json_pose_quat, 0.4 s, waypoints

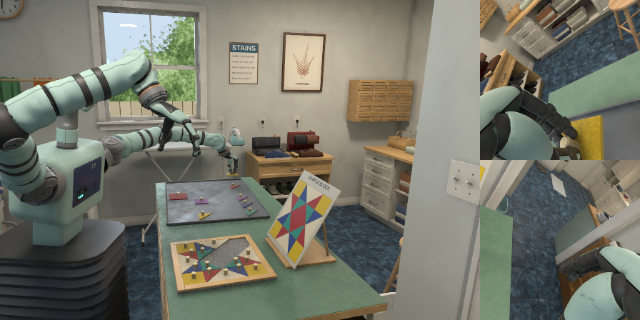R 499 -308 1287, 0 0 -100, 94 -34 0, 81, tips 13 -10 103, 18 89 104, 3 90 105. L 538 706 961, 0 0 -100, -64 -77 0, 6, tips 13 -28 104, 20 -46 106, 5 -47 106. Base. Camera 693 -1074 1447, -6 97 -23, 100 7 1
{"right": {"position": [0.499, -0.308, 1.287], "rotation": [0.000, -0.820, -0.573, -0.002], "gripper": 0.081, "thumb": [0.013, -0.010, 0.103], "index": [0.018, 0.089, 0.104], "middle": [0.003, 0.090, 0.105]}, "left": {"position": [0.538, 0.706, 0.961], "rotation": [0.000, 0.941, -0.340, 0.001], "gripper": 0.006, "thumb": [0.013, -0.028, 0.104], "index": [0.020, -0.046, 0.106], "middle": [0.005, -0.047, 0.106]}, "base": [0.000, 0.000, 0.000]}

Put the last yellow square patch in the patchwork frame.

{"left": {"position": [0.538, 0.704, 0.962], "gripper": 0.004, "thumb": [0.013, -0.029, 0.104], "middle": [0.005, -0.046, 0.105]}}
